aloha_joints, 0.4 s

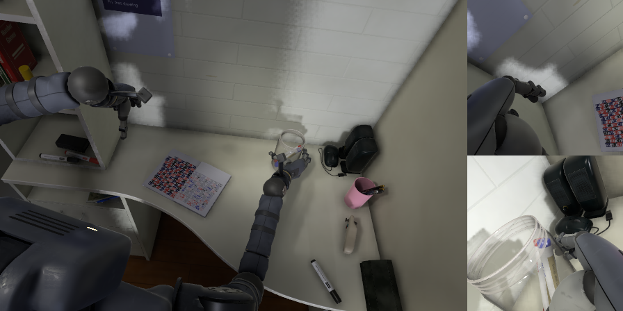R joints 20 12 11 82 -18 -35 103, 702 -428 79, 91 19 -37, 20 -98 0, 96, tips 15 -19 120, 21 111 121, 4 111 123, -12 111 119, -28 109 99. L joints 104 30 -77 105 71 -96 72, 534 68 349, 0 0 -100, -100 0 0, 96, tips 15 12 123, 23 -106 124, 6 -106 125, -10 -40 67, -21 -39 59. Torso joints 627. Camera -19 -201 957, 61 -2 -79, 8 -99 9
[1.818, 0.516, -1.339, 1.833, 1.245, -1.684, 1.259, 1.00, 0.015, 0.012, 0.123, 0.023, -0.106, 0.124, 0.006, -0.106, 0.125, -0.010, -0.040, 0.067, -0.021, -0.039, 0.059, 0.353, 0.207, 0.183, 1.432, -0.319, -0.608, 1.791, 1.00, 0.015, -0.019, 0.120, 0.021, 0.111, 0.121, 0.004, 0.111, 0.123, -0.012, 0.111, 0.119, -0.028, 0.109, 0.099, 0.627]

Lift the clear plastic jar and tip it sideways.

[1.818, 0.516, -1.339, 1.833, 1.245, -1.683, 1.258, 1.00, 0.015, 0.012, 0.123, 0.023, -0.106, 0.124, 0.005, -0.106, 0.125, -0.010, -0.040, 0.067, -0.021, -0.039, 0.059, 0.353, 0.207, 0.183, 1.431, -0.319, -0.608, 1.792, 0.94, 0.015, -0.012, 0.124, 0.021, 0.102, 0.126, 0.004, 0.102, 0.126, -0.012, 0.103, 0.122, -0.028, 0.101, 0.104, 0.627]
